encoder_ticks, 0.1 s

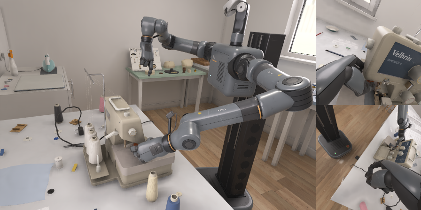R joints 83 52 -53 108 97 -101 -30, 520 -90 1073, 22 -52 -83, -16 82 -55, 0, tips 35 77 95, 30 110 121, 6 40 65, -13 38 60. L joints 0 91 -25 107 98 -9 61, 574 397 860, 35 -77 -54, -84 -51 18, 6, tips 18 -29 123, 25 -60 125, 6 -45 64, -14 -43 57. Torso joints 595. Base. Camera 605 1051 1312, -14 -91 -38, -99 12 6
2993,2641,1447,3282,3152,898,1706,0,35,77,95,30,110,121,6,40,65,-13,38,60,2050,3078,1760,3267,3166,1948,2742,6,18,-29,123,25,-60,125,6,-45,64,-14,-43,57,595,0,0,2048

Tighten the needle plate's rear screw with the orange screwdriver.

2995,2639,1447,3279,3154,896,1705,0,35,77,94,29,110,121,6,40,65,-13,38,60,2036,3015,1854,3211,3350,1821,2501,0,22,-53,115,23,-36,114,6,-45,64,-13,-43,57,593,0,0,2048
